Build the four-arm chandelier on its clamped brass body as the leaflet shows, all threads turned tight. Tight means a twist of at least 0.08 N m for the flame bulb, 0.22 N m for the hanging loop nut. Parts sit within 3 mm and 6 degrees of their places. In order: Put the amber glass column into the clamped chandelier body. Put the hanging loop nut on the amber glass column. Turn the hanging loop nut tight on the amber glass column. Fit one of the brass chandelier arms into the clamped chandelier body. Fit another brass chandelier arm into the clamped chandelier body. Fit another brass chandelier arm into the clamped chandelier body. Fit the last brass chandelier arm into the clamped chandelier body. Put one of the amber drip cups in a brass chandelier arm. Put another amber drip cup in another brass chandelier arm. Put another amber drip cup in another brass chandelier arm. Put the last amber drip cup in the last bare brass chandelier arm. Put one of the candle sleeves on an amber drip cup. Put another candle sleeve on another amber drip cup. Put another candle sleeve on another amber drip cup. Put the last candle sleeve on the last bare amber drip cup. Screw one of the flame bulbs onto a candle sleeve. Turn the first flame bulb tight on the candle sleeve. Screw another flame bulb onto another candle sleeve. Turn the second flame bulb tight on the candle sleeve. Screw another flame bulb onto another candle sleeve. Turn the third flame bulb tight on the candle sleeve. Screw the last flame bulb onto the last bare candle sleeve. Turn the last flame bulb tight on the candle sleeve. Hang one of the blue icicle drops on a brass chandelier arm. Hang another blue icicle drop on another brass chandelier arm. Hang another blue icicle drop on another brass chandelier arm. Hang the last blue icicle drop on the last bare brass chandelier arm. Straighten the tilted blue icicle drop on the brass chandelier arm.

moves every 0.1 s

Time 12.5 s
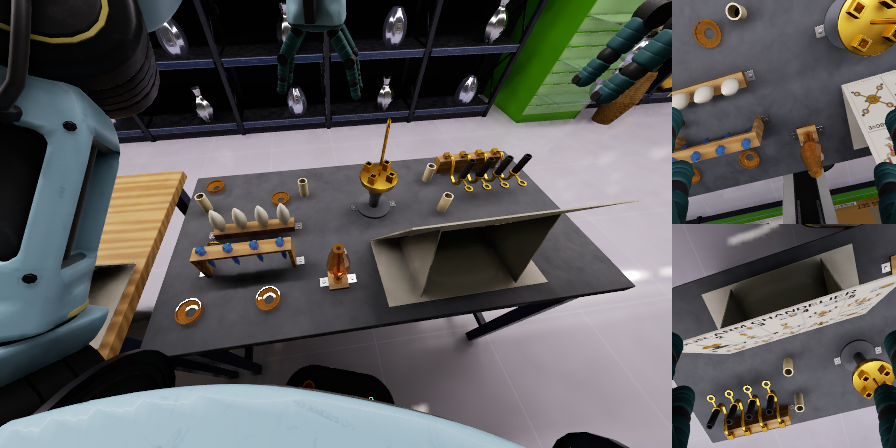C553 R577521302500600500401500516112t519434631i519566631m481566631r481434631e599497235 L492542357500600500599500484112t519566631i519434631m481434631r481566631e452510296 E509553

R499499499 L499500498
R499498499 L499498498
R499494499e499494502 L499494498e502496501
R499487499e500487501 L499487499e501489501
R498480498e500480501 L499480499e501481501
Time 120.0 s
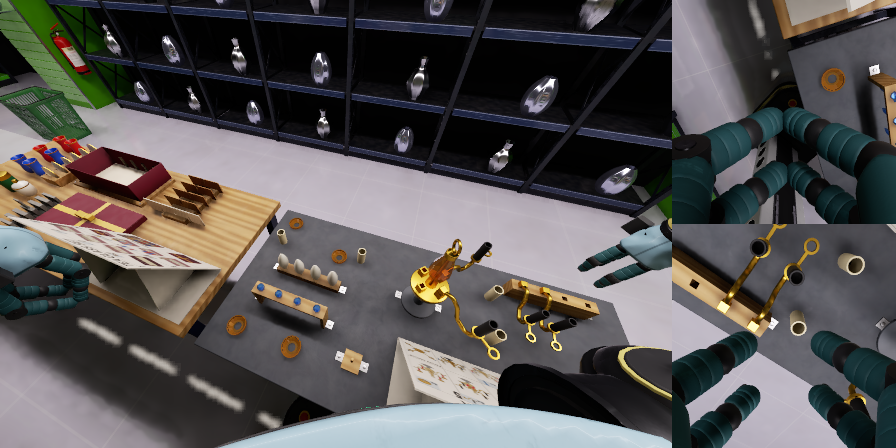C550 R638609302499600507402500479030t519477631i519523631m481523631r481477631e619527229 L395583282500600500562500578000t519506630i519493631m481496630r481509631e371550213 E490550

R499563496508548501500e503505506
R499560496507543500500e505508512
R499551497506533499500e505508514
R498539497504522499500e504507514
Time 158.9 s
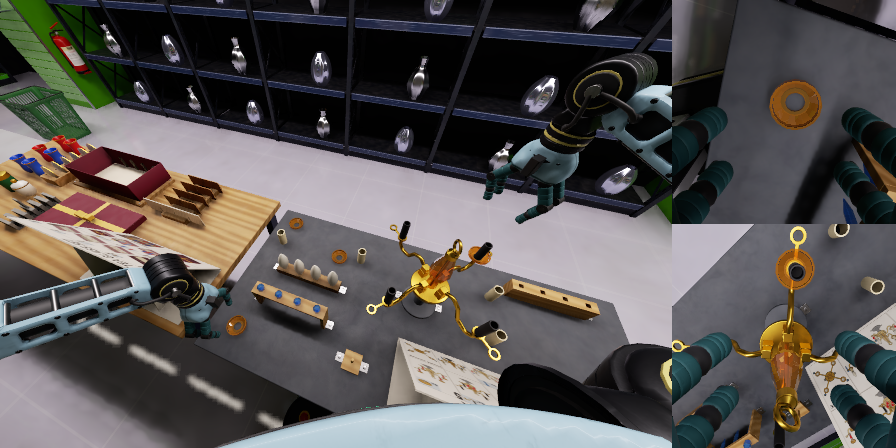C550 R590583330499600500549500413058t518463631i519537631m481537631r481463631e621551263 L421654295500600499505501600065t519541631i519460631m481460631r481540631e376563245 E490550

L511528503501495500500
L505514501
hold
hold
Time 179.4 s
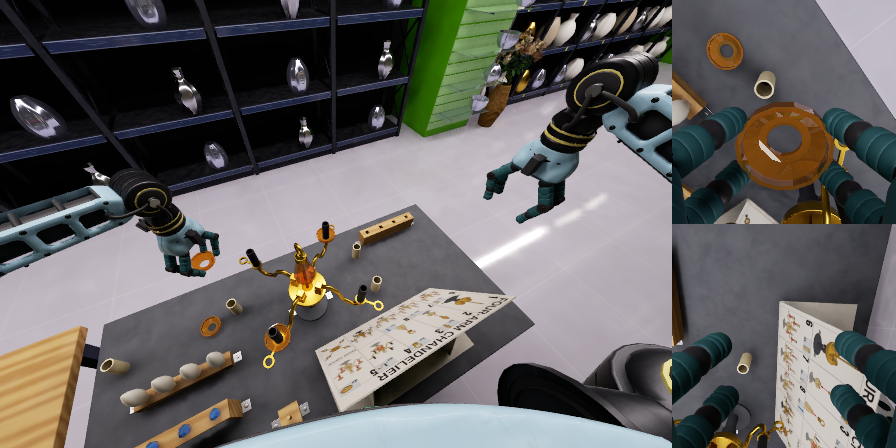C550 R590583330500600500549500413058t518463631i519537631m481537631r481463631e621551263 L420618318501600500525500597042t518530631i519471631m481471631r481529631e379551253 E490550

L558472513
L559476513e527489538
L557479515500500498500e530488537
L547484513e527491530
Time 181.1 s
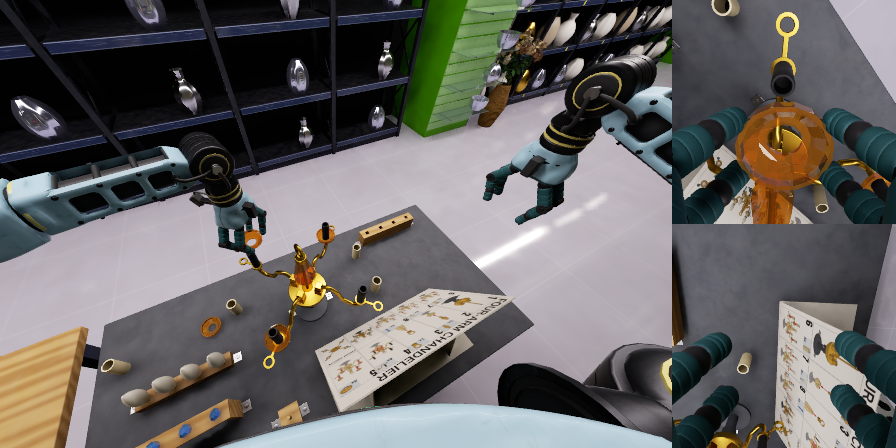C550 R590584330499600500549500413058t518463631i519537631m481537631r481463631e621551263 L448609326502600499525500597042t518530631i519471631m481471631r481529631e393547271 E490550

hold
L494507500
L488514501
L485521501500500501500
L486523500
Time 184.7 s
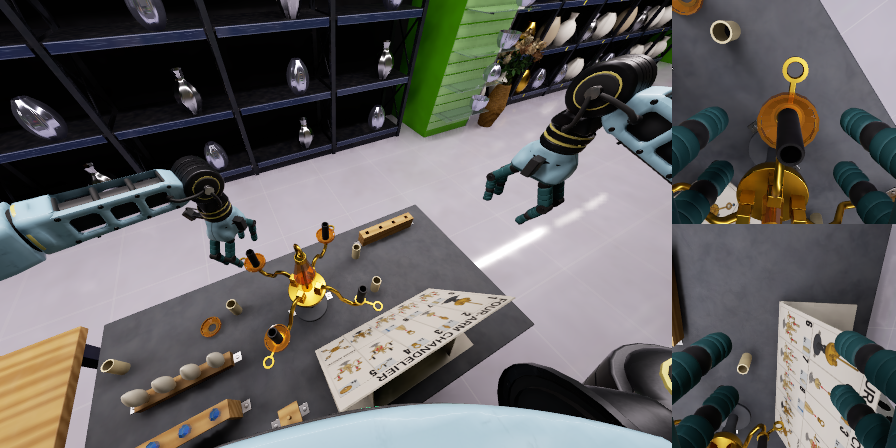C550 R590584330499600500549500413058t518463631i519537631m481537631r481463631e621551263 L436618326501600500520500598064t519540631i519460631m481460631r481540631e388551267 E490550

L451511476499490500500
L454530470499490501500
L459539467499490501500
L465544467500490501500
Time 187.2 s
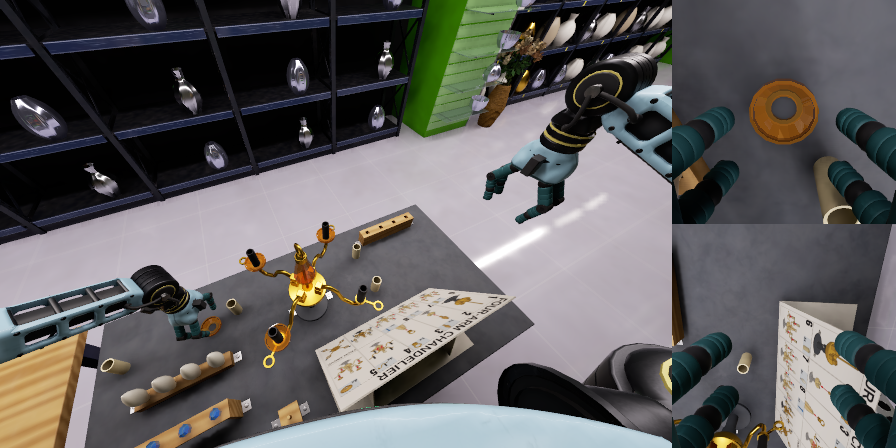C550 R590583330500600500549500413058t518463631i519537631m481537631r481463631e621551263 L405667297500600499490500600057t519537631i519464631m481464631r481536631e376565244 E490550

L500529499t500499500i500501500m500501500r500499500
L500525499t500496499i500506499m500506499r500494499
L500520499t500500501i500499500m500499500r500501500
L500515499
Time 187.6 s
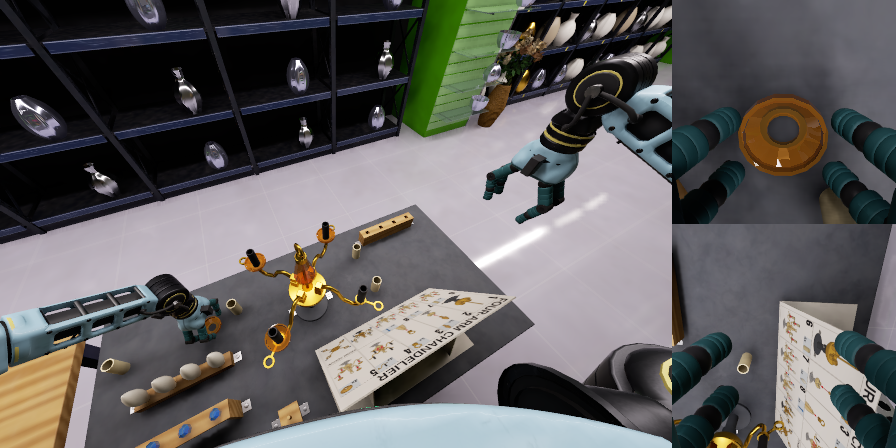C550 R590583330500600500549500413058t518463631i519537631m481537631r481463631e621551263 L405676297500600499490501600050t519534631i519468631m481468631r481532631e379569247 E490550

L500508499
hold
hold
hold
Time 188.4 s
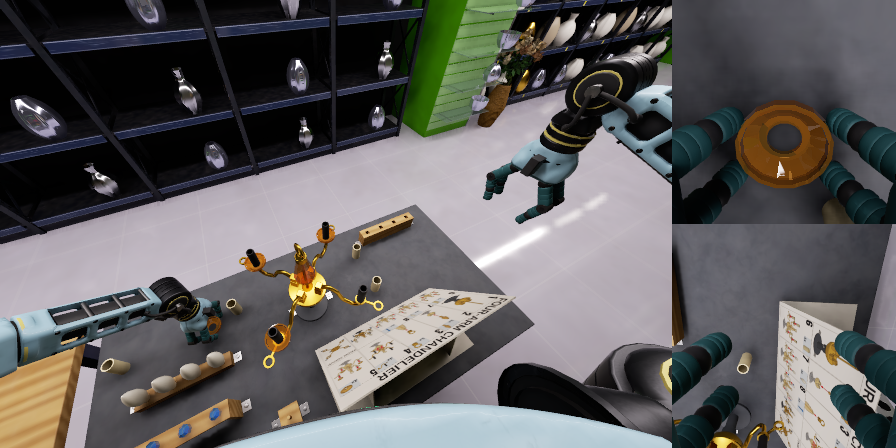C550 R590583330500600500549500413058t518463631i519537631m481537631r481463631e621551263 L405678297500600500490500600046t519531631i519469631m481470631r481531631e379570248 E490550

Lt500493499i500507499m500507499r500493499
Lt500490499i500513498m500512498r500487498
L500493499t500490498i500515497m500514497r500486497
L500480499
L503464498r500488497
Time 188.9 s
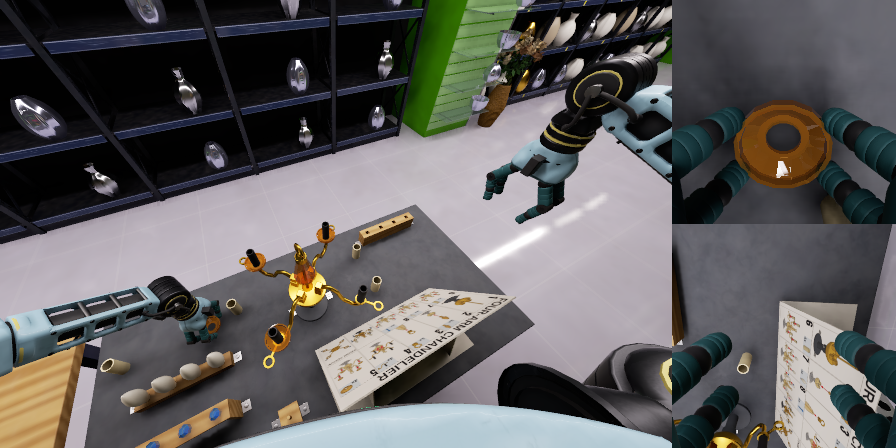C550 R590583330500600500549500413058t518463631i519537631m481537631r481463631e621551263 L405676297500600500490500600043t519529631i519470631m481471631r481528631e379569247 E490550

L509450496e489478485
L517442493500502500500e489476483
L524440491500503500500e491478484
L530442490499504500500e494482489
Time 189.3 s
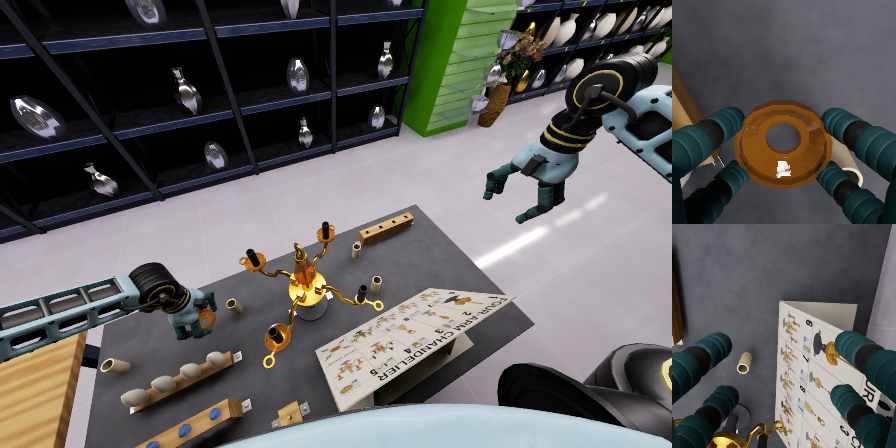C550 R590583330500600500549500413058t518463631i519537631m481537631r481463631e621551263 L409659296499600501491499600043t519529631i519470631m481471631r481528631e375561241 E490550

L534444489499504500500
L539446489499505500500
L542449488499505500500
L546452488499505500500
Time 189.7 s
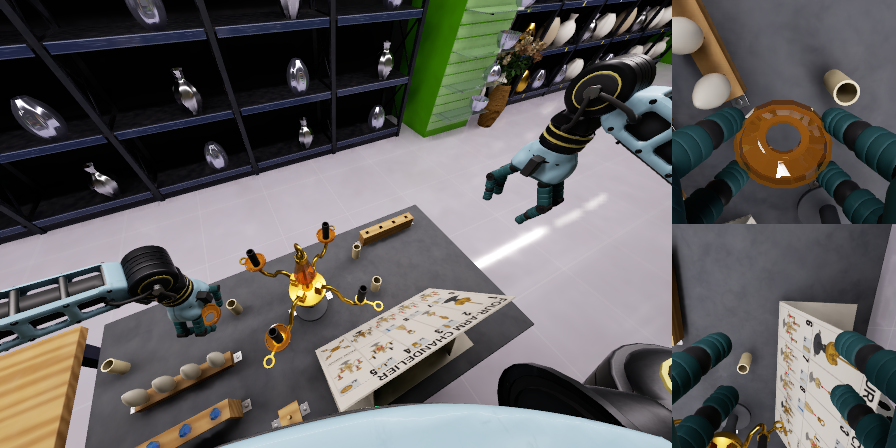C550 R590584330500600500549500413058t518463631i519537631m481537631r481463631e621551263 L423637292499600501497499600043t519529631i519470631m481471631r481528631e374557239 E490550

L549455488499506500500
L551458489499506500500e513488535
L554461490499506500500
L556464491499506500500
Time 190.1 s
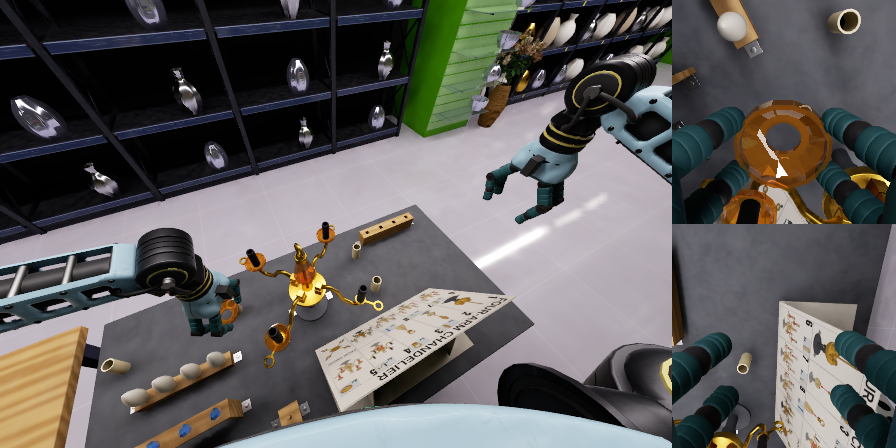C550 R590583330500600500549500413058t518463631i519537631m481537631r481463631e621551264 L441622288498600501504499600043t519529631i519470631m481471631r481528631e377553250 E490550

L559468492499507500500
L561471494499507500500
L563475496500507499500
L564479499500506499500e553487550
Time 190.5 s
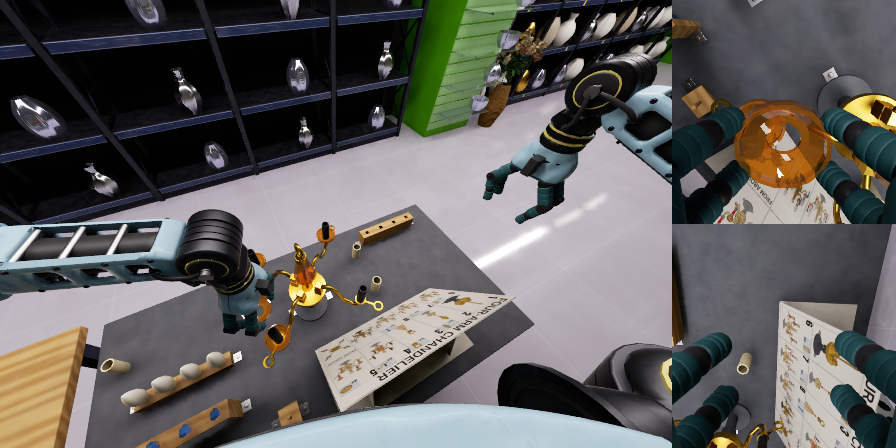C550 R590583330500600500549500413058t518463631i519537631m481537631r481463631e621551263 L463611286498600501512500599043t519529631i519470631m481471631r481528631e390549268 E490550

L565483502500506499500e556489545
L566487505500506500500
L566491508500506499500
L566495512500505499500
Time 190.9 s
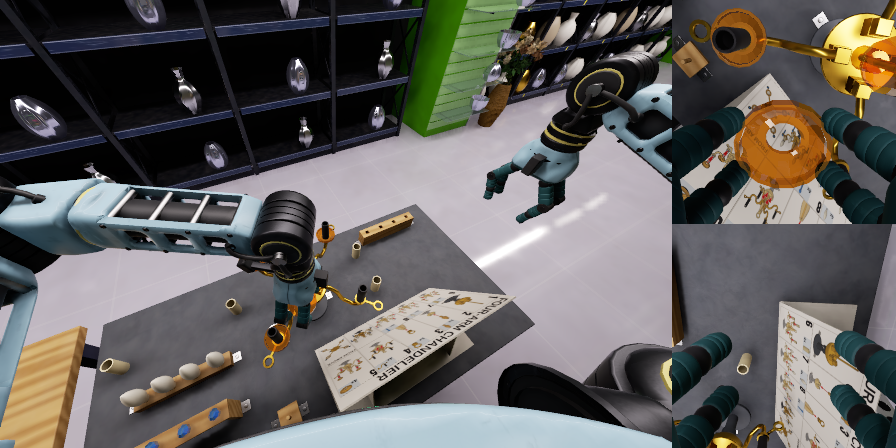C550 R590583330500600500549500413058t518463631i519537631m481537631r481463631e621551263 L486606288497600500519500598043t519529631i519470631m481471631r481528631e411545283 E490550

L565498515500504499500
L563501518500504499500
L561504521501503499500
L553505521501503498500
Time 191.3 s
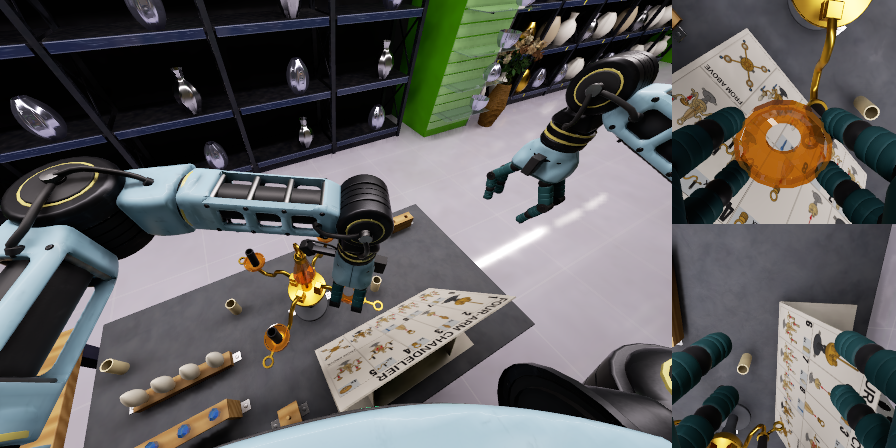C550 R590583330500600500549500413058t518463631i519537631m481537631r481463631e620551263 L508606295496600499524501597043t519529631i519470631m481471631r481528631e434546289 E490550

L541505517
L526504511
L512502505
hold
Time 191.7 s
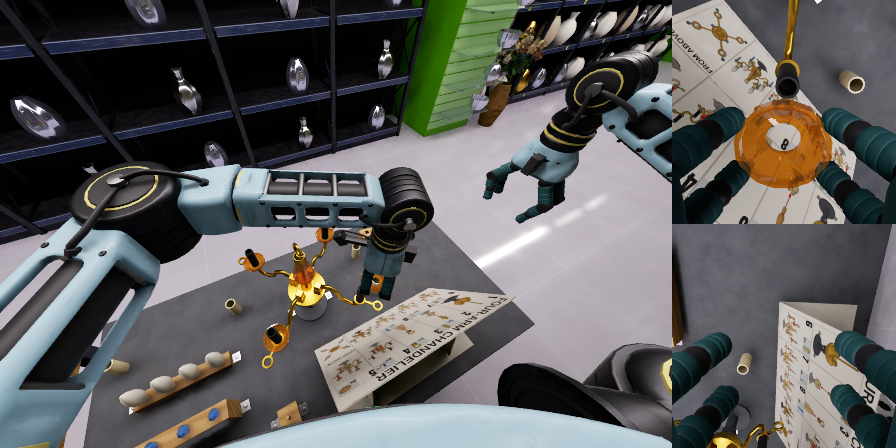C550 R590583330500600500549500413058t518463631i519537631m481537631r481463631e620551263 L519607300497600500525501597043t519529631i519470631m481471631r481528631e445547289 E490550

hold
L500500499501500500500
hold
hold
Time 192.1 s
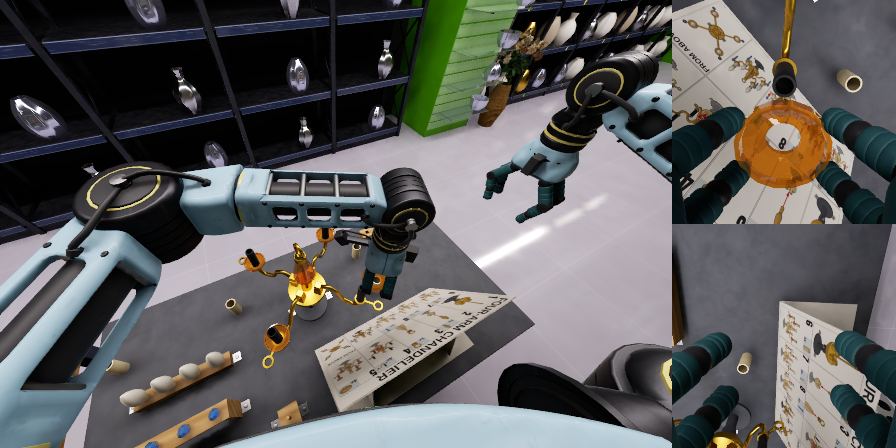C550 R590583330499600500549500413058t518463631i519537631m481537631r481463631e620551263 L520608300498600501525500597043t519529631i519470631m481471631r481528631e446547289 E490550

hold
hold
L498499498
L498499498
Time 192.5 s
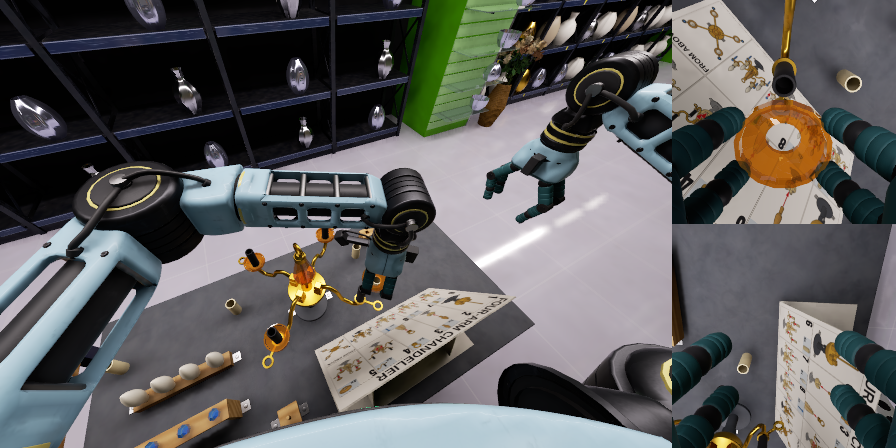C550 R590583330499600500549500413058t518463631i519537631m481537631r481463631e620551263 L520608300498600501525500597043t519529631i519470631m481471631r481528631e445547289 E490550

L498499498
hold
hold
L493507500
L488515502
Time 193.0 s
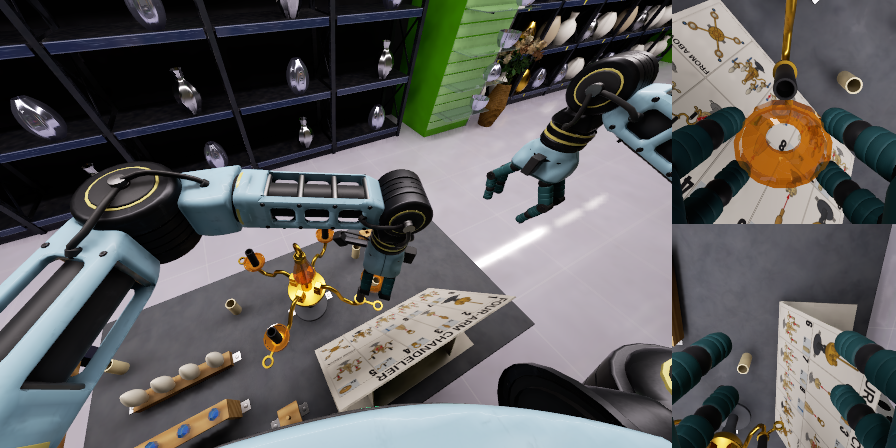C550 R590583330499600500549501413058t518463631i519537631m481537631r481463631e620551263 L519609300498600501525500597043t519529631i519470631m481471631r481528631e444548289 E490550

L485522503
L486523503499500500500
L491521501
L495518500
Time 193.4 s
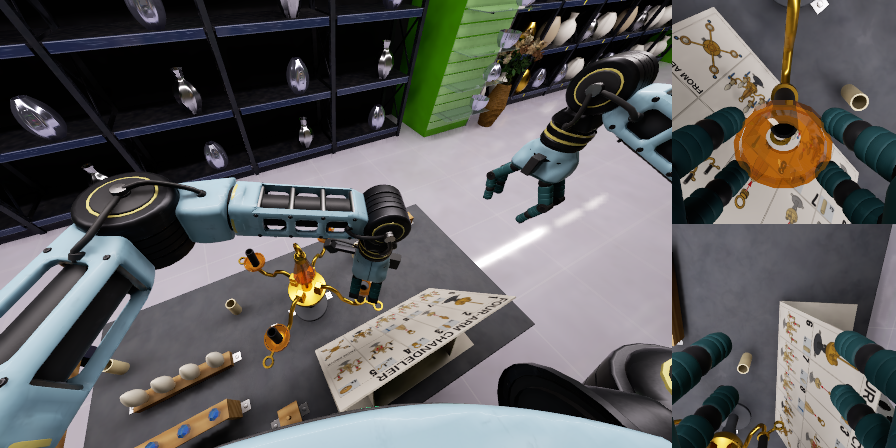C550 R590583330500600500549500413058t518463631i519537631m481537631r481463631e621551263 L515617302498600500525501597043t519529631i519470631m481471631r481528631e441551290 E490550

L498517499
L499519499
L499525499
L498531499t500492499i501515496
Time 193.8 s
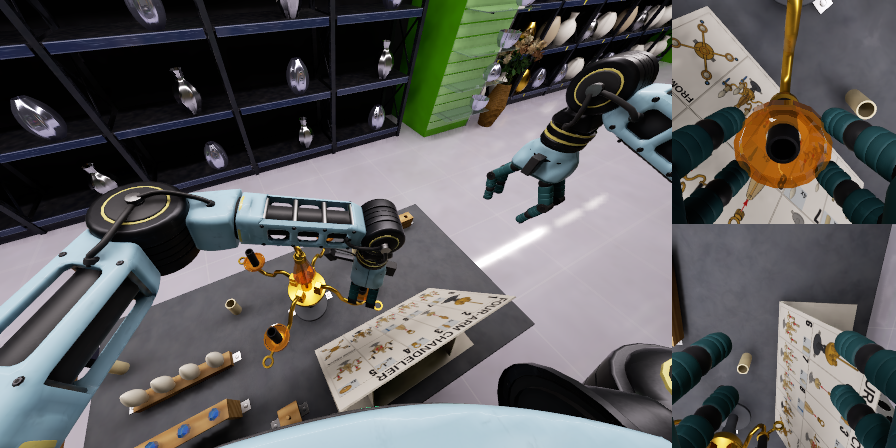C550 R590583330499600500549500413058t518463631i519537631m481537631r481463631e620551263 L515625302497600500525501597043t519529631i519470631m481471631r481528631e441555290 E490550

L498532499
L498528499
L498521498
L499513498
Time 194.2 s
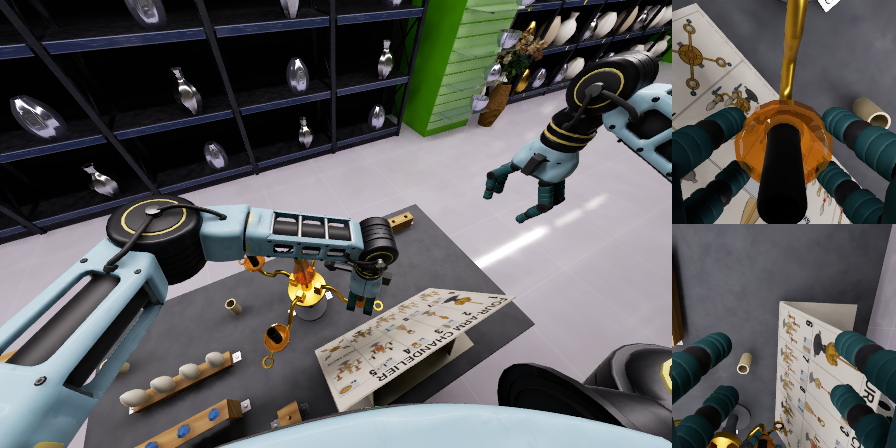C550 R590583330499600500549500413058t518463631i519537631m481537631r481463631e620551263 L514635302497600500525501597043t519529631i519470631m481471631r481528631e443560289 E490550

L499506499
L499502499
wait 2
Lt500496499i500507499m500506499r500494499
Lt500499500i500499500m500499500r500499500
Lt500502500i500498500m500498500r500502500
Lt500504500i500496500m500496500r500504500
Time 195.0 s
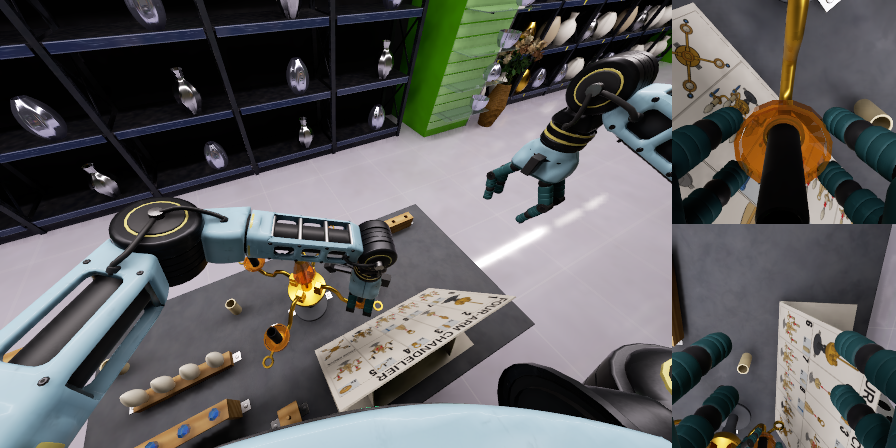C550 R590583330499600500549500413058t518463631i519537631m481537631r481463631e620551263 L514636302498600500525501597046t519530631i519468631m481469631r481529631e443560289 E490550

Lt500508500i500494500m500493500r500508500
Li500494500r500508500
Lt500504500i500497500r500505500
Lt500501500m500498500
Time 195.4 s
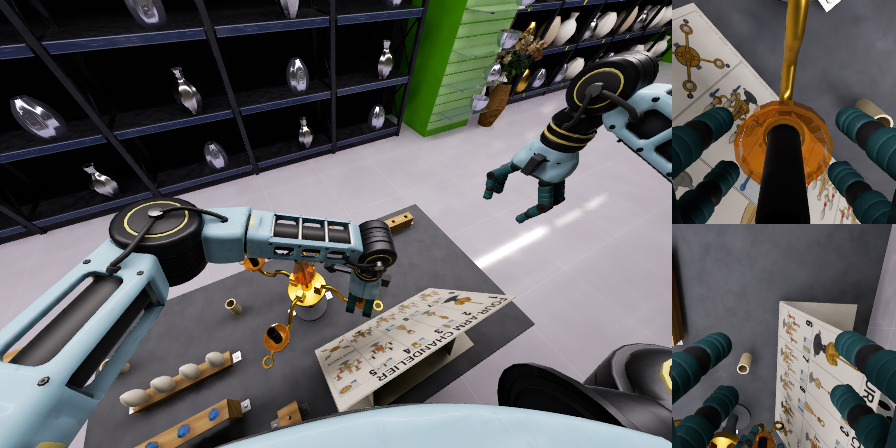C550 R590583330499600500549500413058t518463631i519537631m481537631r481463631e620551263 L514636302498600500525501597058t519537631i519463631m481463631r481537631e443560289 E490550

L500493499
L500482499
L499468498
L498457497
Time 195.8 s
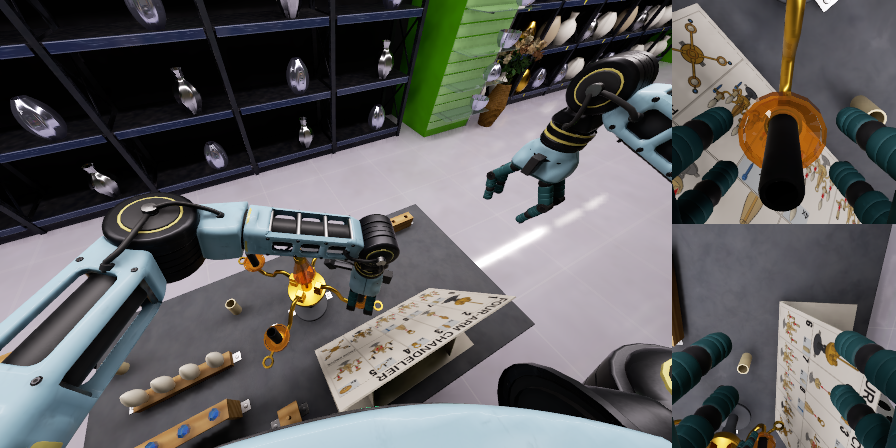C550 R590583330499600500549500413058t518463631i519537631m481537631r481463631e620551263 L514631302498600500525501597058t519538631i519463631m481463631r481537631e442558289 E490550

L495449492
L489445486
L477449479
L463459474
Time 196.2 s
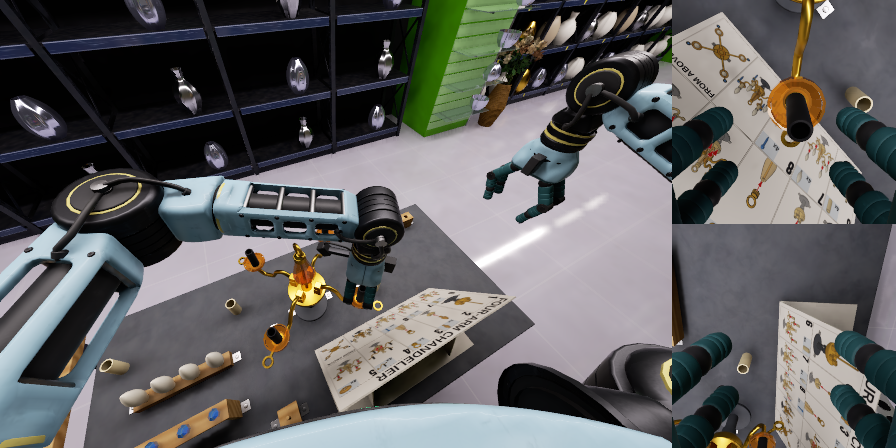C550 R590583330499600500549500413058t518463631i519537631m481537631r481463631e620551263 L511612298498600501525500597058t519538631i519463631m481463631r481537631e436549289 E490550

L451472472
L443485473
L438496477
L436503481499500500500
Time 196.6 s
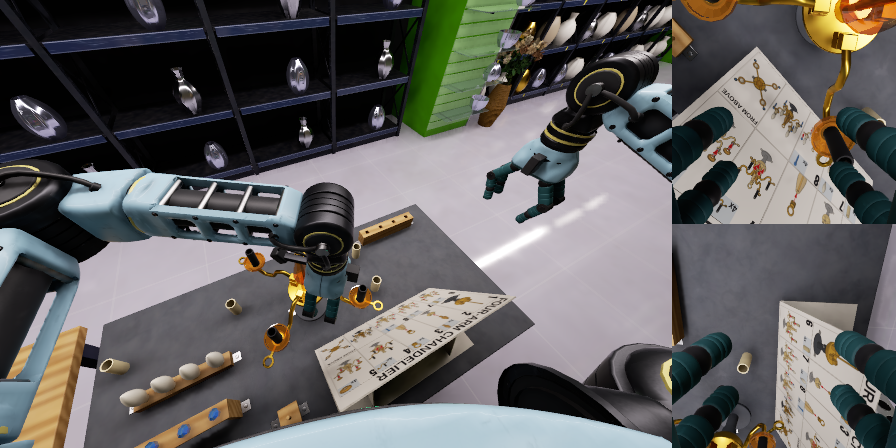C550 R590583330499600500549501413058t518463631i519537631m481537631r481463631e621551263 L493605289499600501525499597058t519538631i519463631m481463631r481537631e417545286 E490550

L436509486
L436513491
L436518495
L437521500
